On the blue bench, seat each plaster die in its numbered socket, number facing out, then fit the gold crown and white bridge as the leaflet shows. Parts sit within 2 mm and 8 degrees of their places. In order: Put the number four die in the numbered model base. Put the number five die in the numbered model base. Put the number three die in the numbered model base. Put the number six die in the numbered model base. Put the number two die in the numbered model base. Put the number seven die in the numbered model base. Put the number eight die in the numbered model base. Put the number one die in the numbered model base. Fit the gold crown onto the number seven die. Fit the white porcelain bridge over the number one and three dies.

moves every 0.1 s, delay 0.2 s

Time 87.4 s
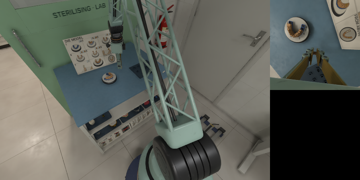C550 R464674466499600501504499600014e490501391

R458489475499511500500
R458495475499511500500
R464501478499510501500
R471504482499508501500
R482506488
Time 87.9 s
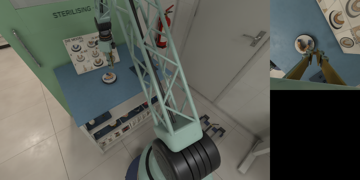C550 R446666455501600501522499598014e480495382

R490507494499502501500
R496505498
hold
R501501500500500501500
R501500500
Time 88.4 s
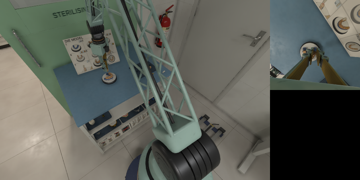C550 R437669450501600500529500596014e474496380

hold
R500500500
R500503500
R500505500
R500506500500501500500
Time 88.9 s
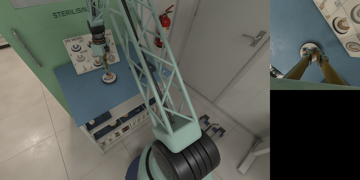C550 R437669450500600500529500596014e474496380

R500506500
R500506500
R500506500
R500505500
R500505500
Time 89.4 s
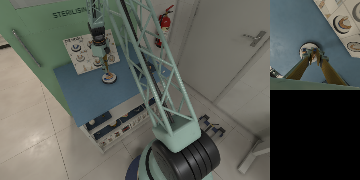C550 R437672450500600500530500595014e474498382

R501505500
R502504499
R502503499
R501503500
R500504500
